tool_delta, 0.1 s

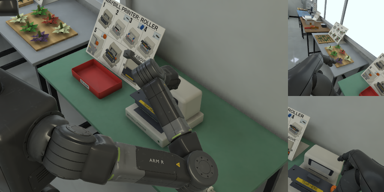R 53 797 944, -10 95 31, 73 -14 67, 72, tips 15 -12 123, 16 105 124, 6 44 75, -10 40 66, -21 39 60. L -565 659 1164, 63 68 37, 48 3 -87, 96, tips 15 12 123, 24 -105 124, 6 -106 125, -10 -40 67, -21 -39 60. Base. Camera 1052, 0 66 75, 100 1 0

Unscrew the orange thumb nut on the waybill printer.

R458490522488487507499t500500500i500500500m500500500r500500500l500500500 L500500499t500500500i500500500m500500500r500500500l500500500
